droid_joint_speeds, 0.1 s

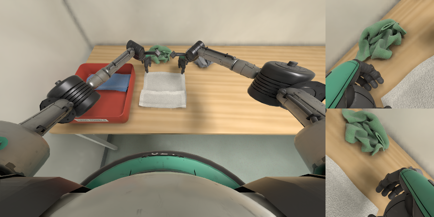R joints 72 21 -85 53 54 -44 36, 675 -124 855, 0 0 -100, 99 13 0, 44, tips 15 17 125, 21 76 126, 4 76 125, -12 77 121, -28 79 109. L joints 60 11 -54 46 33 -51 24, 685 97 858, 1 0 -100, -99 14 -1, 44, tips 15 -17 125, 21 -76 125, 4 -76 126, -13 -77 122, -28 -79 109. Torso joints 316. Base. Head 0 57. Camera 93 0 1354, 49 0 -87, 0 -100 0

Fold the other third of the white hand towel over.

[-0.03, -0.05, 0.00, -0.11, 0.01, 0.06, -0.05, 0.54, 0.000, 0.000, 0.000, 0.000, 0.000, 0.000, 0.000, 0.000, 0.000, 0.000, 0.000, 0.000, 0.000, 0.000, 0.000, 0.00, -0.05, 0.00, -0.12, 0.00, 0.08, -0.03, 0.54, 0.000, 0.000, 0.000, 0.000, 0.000, 0.000, 0.000, 0.000, 0.000, 0.000, 0.000, 0.000, 0.000, 0.000, 0.000, 0.000, 0.000, 0.000, 0.00, 0.00, 0.00]
